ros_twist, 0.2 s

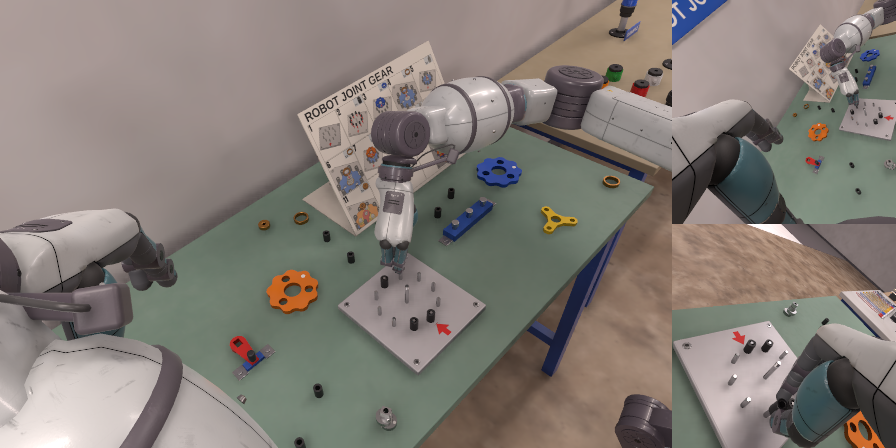R 690 72 68, 1 -1 -100, -28 96 -1, 4, tips 21 39 153, 24 70 155, 9 56 79. L 669 561 478, 0 0 -100, -61 79 0, 119, tips 21 14 152, 30 -130 154, 6 -130 154. Base. Camera 380 644 820, 45 -56 -70, -83 -55 -9

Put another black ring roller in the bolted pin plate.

right_twist: {linear: {x: -0.007, y: 0.008, z: -0.012}, angular: {x: 0.00, y: 0.00, z: 0.00}}
right_gripper: {position: 0.000}
right_thumb: {thumb_x: 0.000, thumb_y: 0.000, thumb_z: 0.000}
right_index: {index_x: 0.000, index_y: 0.000, index_z: 0.000}
right_middle: {middle_x: 0.000, middle_y: 0.000, middle_z: 0.000}
left_twist: {linear: {x: 0.000, y: 0.000, z: 0.000}, angular: {x: 0.00, y: 0.00, z: 0.00}}
left_gripper: {position: 0.119}
left_thumb: {thumb_x: 0.000, thumb_y: 0.000, thumb_z: 0.000}
left_index: {index_x: 0.000, index_y: 0.000, index_z: 0.000}
left_middle: {middle_x: 0.000, middle_y: 0.000, middle_z: 0.000}
cmd_vel: {linear: {x: 0.000, y: 0.000}, angular: {z: 0.00}}
